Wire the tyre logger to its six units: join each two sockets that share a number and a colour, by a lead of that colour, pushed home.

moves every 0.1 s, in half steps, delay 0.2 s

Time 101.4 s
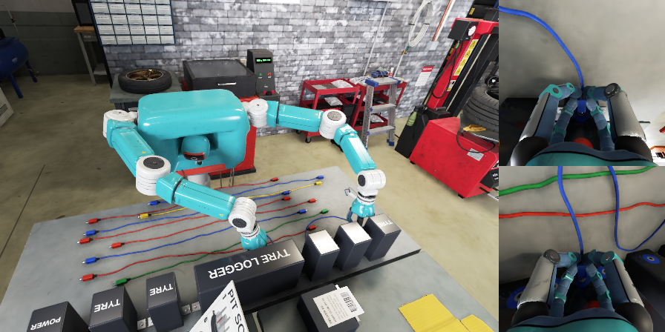C537 R520683369532595501585472454012t500490620i508500619m500515622r484500623e436620392 L615684405505599486541510591013t500511620i509500619m500485622r484500622e593614480

hold
Li487500493
Rt500511494i484500490m500475485r526500484 Lt500488493i483500489m500524485r526500484
R502496490491502497500t500520485i472500476m500464470r538500469 L502496490t500479484i471500475m500536470r537500469
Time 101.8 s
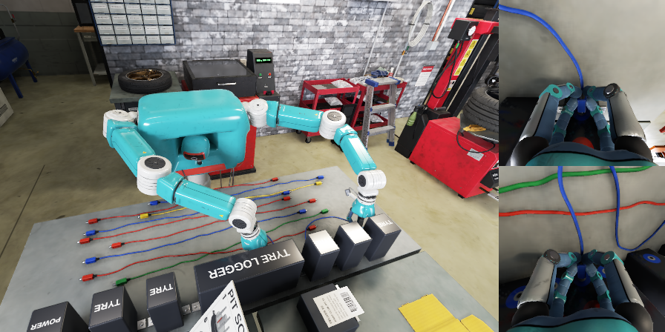C537 R521683369532595501584472454012t500490620i508500619m500515622r484500623e437620393 L615684404505599486541510591013t500511620i509500619m500485622r485500622e593614479

R501496485483502494500t500525479i467500466m500459459r543500458 L504494484496500499500t500474478i466500466m500541460r542500459
R501494479483500494500m500458458 L506494479m500542459r542500458
R503492474487500495500t500523481i468500467m500459459 L507492475494500498500
R505492470 L508492473
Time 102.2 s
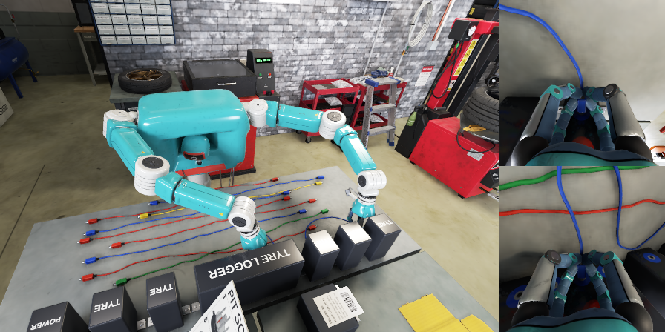C537 R521683369533594496584468456009t500492619i507500619m500515622r484500623e435619391 L615684404505599486541510591011t500509620i508500618m500485622r485500622e592614479

R503492475i468500467 L506492479
hold
hold
R501494485 L502494488
